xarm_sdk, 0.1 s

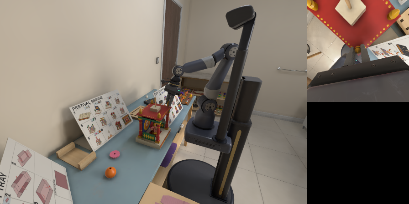R 300 153 246, 14 22 -96, 86 -50 1, 19. Base. Camera 32 1024 632, 37 -84 -39, -91 -41 3
arm.set_servo_cartesian([299.8, 153.3, 245.6, 179.6, -15.3, 59.9])
arm.set_gripper_position(144)
base.move(0.0, 0.0, 0.0)

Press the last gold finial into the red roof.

arm.set_servo_cartesian([300.5, 153.3, 237.3, 179.6, -15.3, 59.9])
arm.set_gripper_position(0)
base.move(0.0, 0.1, 0.0)
